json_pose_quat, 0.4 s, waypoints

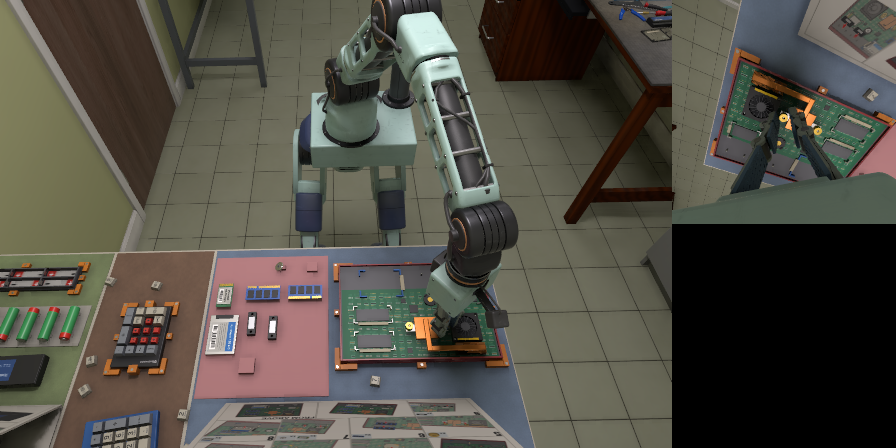R 589 148 900, 1 1 -100, 61 -79 0, 20. Base. Camera 922 -45 1648, -60 0 -80, 2 100 -2
{"arm": {"position": [0.589, 0.148, 0.900], "rotation": [0.003, -0.946, -0.324, -0.006], "gripper": 0.020}, "base": [0.000, 0.000, 0.000]}

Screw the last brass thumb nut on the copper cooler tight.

{"arm": {"rotation": [0.001, -0.709, -0.705, -0.006]}}
